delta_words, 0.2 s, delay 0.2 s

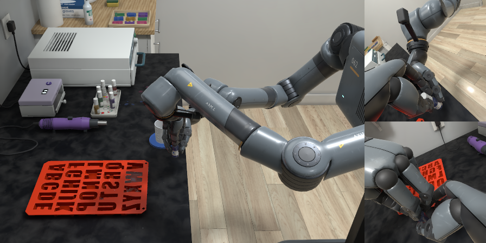R -7 708 892, -5 50 -87, -97 19 16, 5, tips 17 31 123, 25 61 124, 6 45 64, -14 43 56. L -5 667 886, 0 100 0, -22 0 -98, 7, tips 16 -34 124, 24 -56 125, 6 -59 124, -13 -40 61. Camera 808, 1 57 82, 100 -2 0

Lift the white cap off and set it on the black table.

R right 1 up 1 near 1 tipaway 0 close 5t502510497i499490497m500500500r500500500 L left 1 down 1 near 2 ccw 48 close 7t502487496i499507497m500504498r500499496
